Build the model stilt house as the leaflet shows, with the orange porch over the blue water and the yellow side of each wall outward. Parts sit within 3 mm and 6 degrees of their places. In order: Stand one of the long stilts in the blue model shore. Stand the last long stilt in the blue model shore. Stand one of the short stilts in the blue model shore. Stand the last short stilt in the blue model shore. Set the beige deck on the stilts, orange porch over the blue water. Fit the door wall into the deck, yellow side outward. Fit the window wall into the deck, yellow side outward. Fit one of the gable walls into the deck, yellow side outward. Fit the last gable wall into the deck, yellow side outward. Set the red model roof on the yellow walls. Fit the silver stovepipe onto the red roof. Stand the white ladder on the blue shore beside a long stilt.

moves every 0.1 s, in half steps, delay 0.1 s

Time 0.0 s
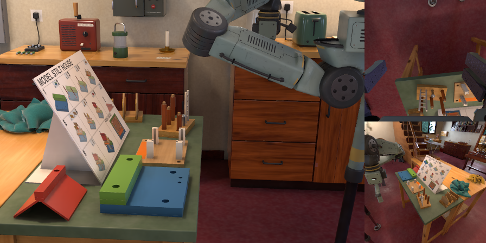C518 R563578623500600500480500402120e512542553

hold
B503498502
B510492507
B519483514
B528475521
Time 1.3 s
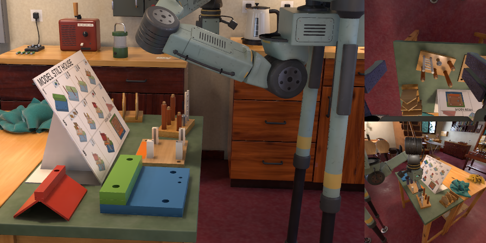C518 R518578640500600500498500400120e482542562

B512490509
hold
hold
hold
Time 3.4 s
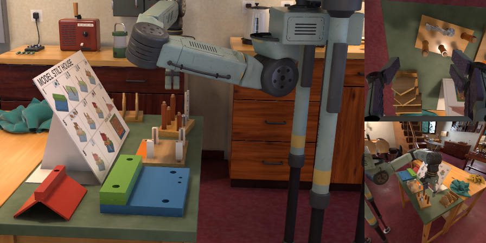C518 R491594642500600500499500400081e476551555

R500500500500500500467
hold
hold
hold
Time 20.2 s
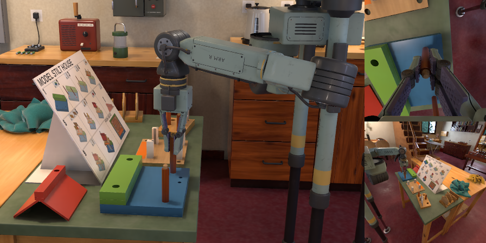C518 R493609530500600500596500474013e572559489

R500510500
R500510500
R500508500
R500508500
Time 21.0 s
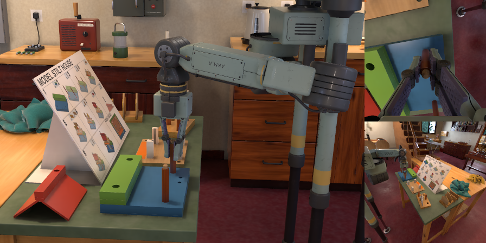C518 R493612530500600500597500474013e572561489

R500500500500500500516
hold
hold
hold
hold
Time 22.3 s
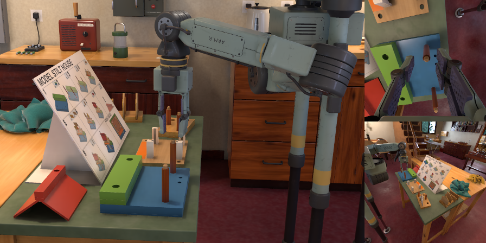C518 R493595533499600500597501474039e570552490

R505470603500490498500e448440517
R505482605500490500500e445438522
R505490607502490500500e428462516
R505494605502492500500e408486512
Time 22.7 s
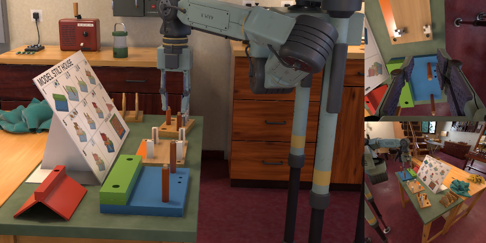C518 R493588554500600499598500481039e559539494

R504498609502492498500e390496516
R504502611502490500500e380500527
R504504609502490500500e381498538
R504506609502490500500e374504549
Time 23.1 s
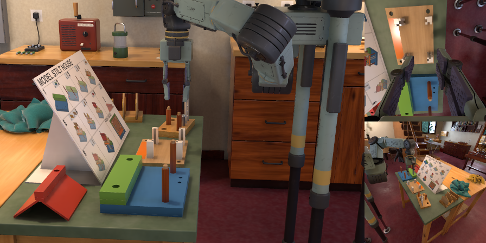C518 R494587577500600499599500488039e537536499

R505510605502490500500e373514559
R505514603502490500500e378518569
R503518601502492500500e389514579
R503522585502494500500e408522573
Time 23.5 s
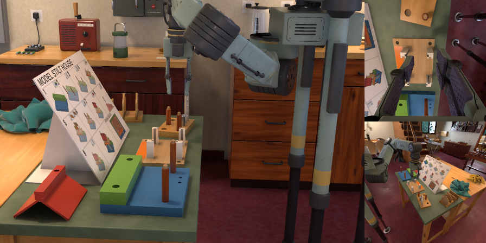C518 R495589600500600499600500495039e510537512

R504526561502494500500e436522554
R502522536e465514530
R500510516
hold
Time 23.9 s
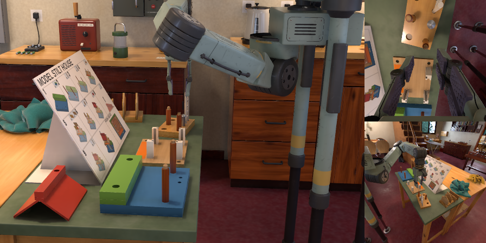C518 R496593614500600499600500499039e495540524

hold
hold
R500522500
R500544500
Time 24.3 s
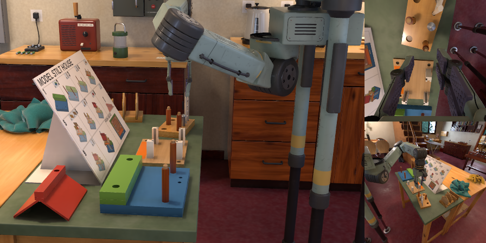C518 R496594614500600500600500499039e495540525

R502562500
R502572500
R500576500502500500500
R500572500502500500485
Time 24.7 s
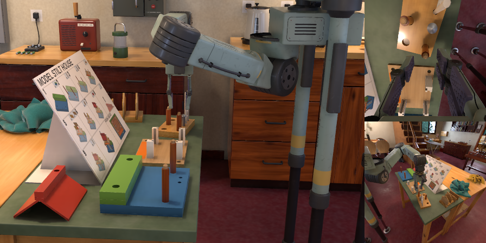C518 R496606614500600500600500499039e493545524

R500552500
R500530500500500500500
R500512500
hold
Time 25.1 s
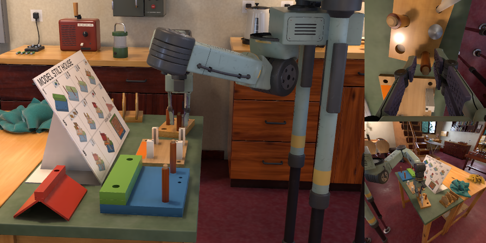C518 R496618614500600500600500499026e491550524

hold
R500500500500500500483
hold
hold
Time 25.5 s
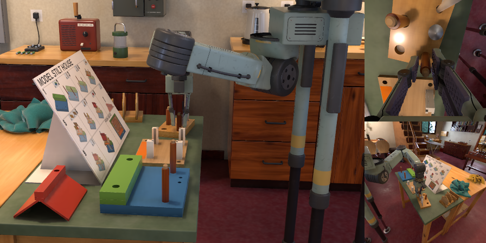C518 R496619614500600500600500499020e491550525

hold
hold
hold
hold
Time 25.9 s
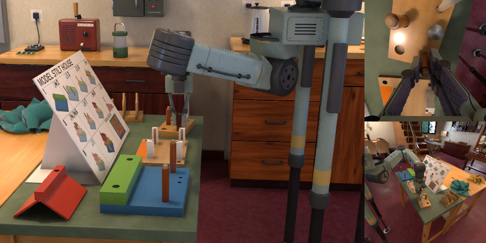C518 R496619615500600500600500499014e491550525

hold
hold
hold
R500474500
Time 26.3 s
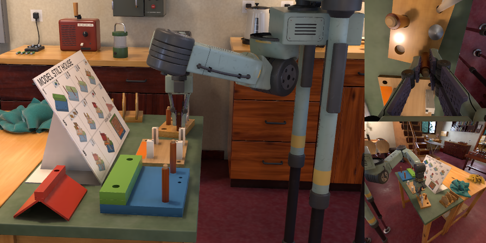C518 R496619615500600500600500499013e491550525

R499450494
R490442465
R481450434
R475462411
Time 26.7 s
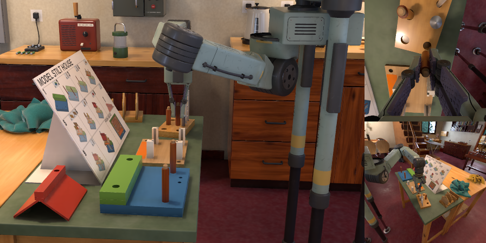C518 R495609610500600500600500499013e495547521

R472474401
R471482396
R471486398
R471488396
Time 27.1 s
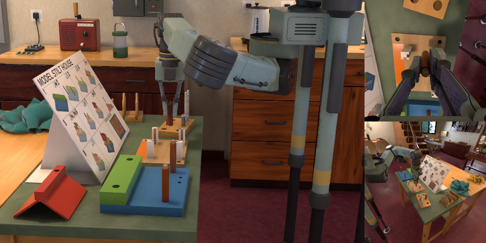C518 R489603589500600501600500499013e512552504

R471490394e587514455
R471492396e588496465
R473494399e581494474
R471494396e580480482
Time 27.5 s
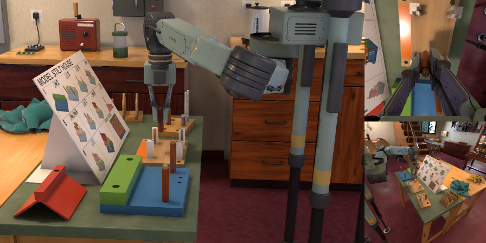C518 R483601567500600501600500499013e531555494

R469494394e570484487
R471494398e551502489
R471498396e549494493
R473500399e542476500
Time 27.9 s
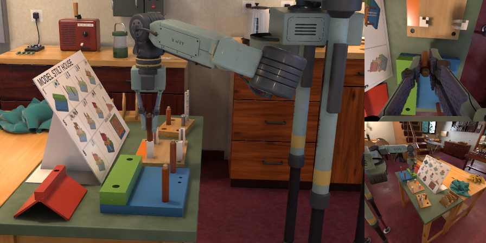C518 R476600544500600501600500499013e546554490

R471498398
R471498396
R471502398
R471504396
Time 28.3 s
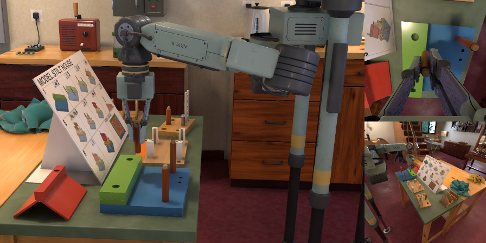C518 R470600522500600501600500499013e553553490

R472506401498500500500
R470510400
R472514408
R479522433
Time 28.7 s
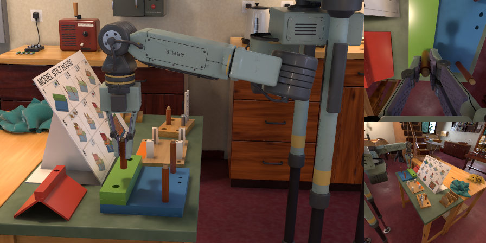C518 R464601500501600501600499499013e552556489

R488526461
R494518483
hold
hold
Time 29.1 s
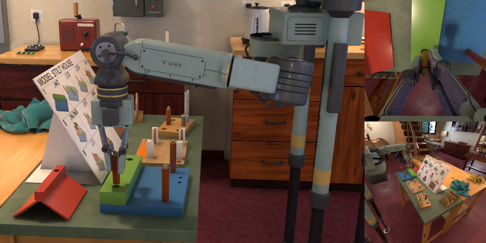C518 R462605492501600500600499499013e551558489

hold
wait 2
R500504500
R500508500
R500512500
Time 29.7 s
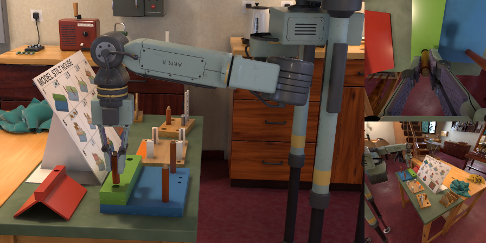C518 R462605493501600500600499499013e551558489

R500510500
R500510500
R500510500
R500512500
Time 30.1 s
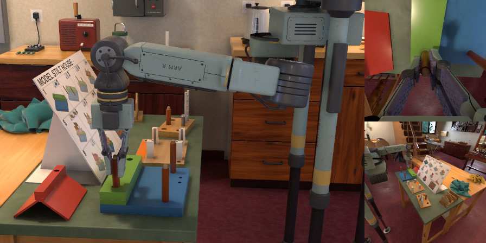C518 R462607493500600500600500499013e551559489

R500514500
R500510500
R500508500
R500510500
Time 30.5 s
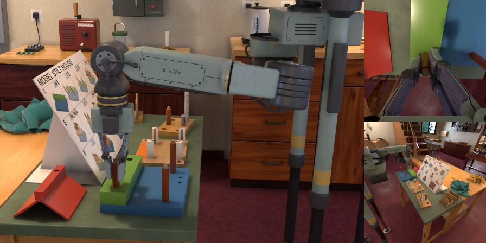C518 R462610493501600500600499499013e551560489

R500510500
hold
hold
R500500500500500500515
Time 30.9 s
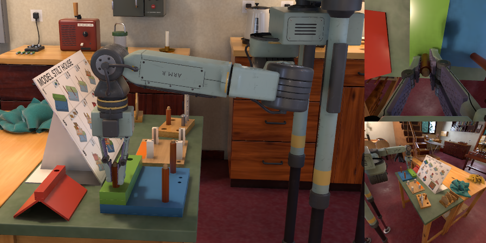C518 R462612493501600500600499499013e551561489

hold
hold
hold
hold
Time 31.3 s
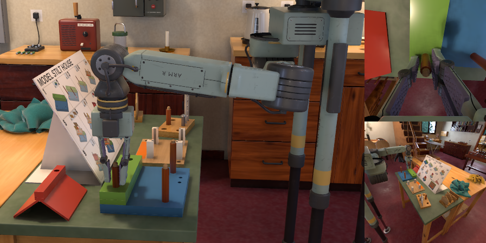C518 R462612493501600500600499499025e551561489

hold
R500496500
R500474500
R502448504500498500509
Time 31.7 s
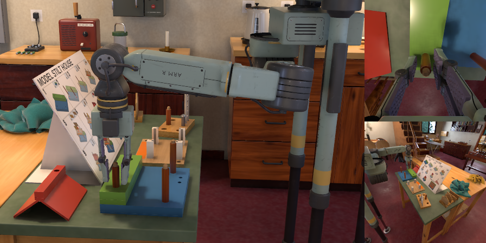C518 R462611493501600500600499499029e551561489

R504430519500496500500
R506426539500492500500
R513442568500486500500
R516464592500480500500
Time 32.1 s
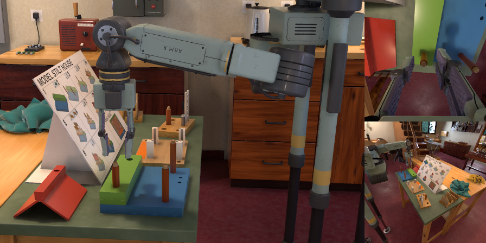C518 R463596499500600500600500504038e551554490

R519480603500476498500
R521486609502476498500
R521488609502476500500
R521490609502476500500
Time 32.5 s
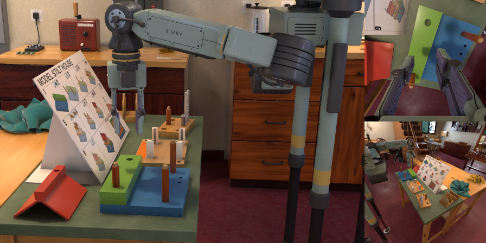C518 R467591521500600500598500521038e551548491

R520492611502476500500
R520494611502476500500
R521496609502476498500
R519496607502476498500e456478517
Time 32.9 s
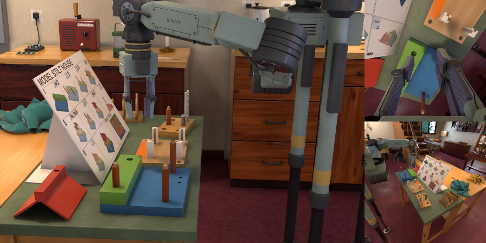C518 R471590544500600499592500538038e547541494

R520498611502476500500e444490518
R520498611502476500500e432502519
R520498611502476500500e425500524
R520500611502476500500e418500532
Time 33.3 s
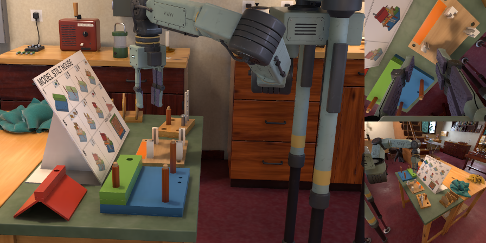C518 R476589568500600500584500554038e535538498

R521502609502476500500e413502541
R521502609502478500500e407510546
R519502609502478500500e409500557
R519504609500476500500e408500567
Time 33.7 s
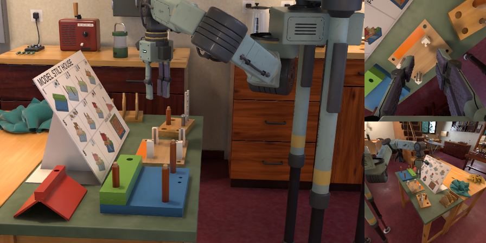C518 R480589591500600500574500568038e517538507

R521506607500476500500e408508575
R521506607502476500500e415506581
R519508605502476500500e425504585
R518512596502478500500e433510585
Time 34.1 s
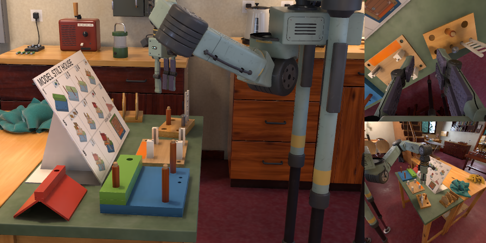C518 R485590615500600499560501580038e497538523

R514516578502484500500e452506569
R510518555502488500500e464514551
R505512527
R499504508
